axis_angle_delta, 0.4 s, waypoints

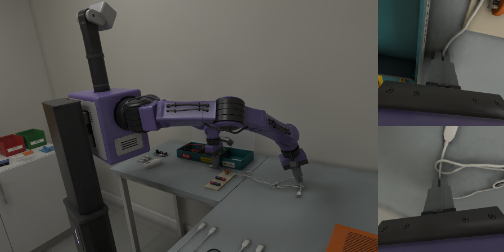R 588 -516 33, 28 -9 -96, -67 70 -26, 2. L 502 -123 13, 0 0 -100, -97 -23 0, 2. Base. Camera -336 -1012 573, 60 76 -26, 76 -64 -12

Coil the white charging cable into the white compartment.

right position: 3.3 6.9 1.0; rotation: -0.32 0.06 0.95 9.1; gripper: 0.0
left position: 0.0 0.0 0.0; rotation: -0.70 0.65 0.29 0.1; gripper: 0.0
base: 0.0 0.0 0.0
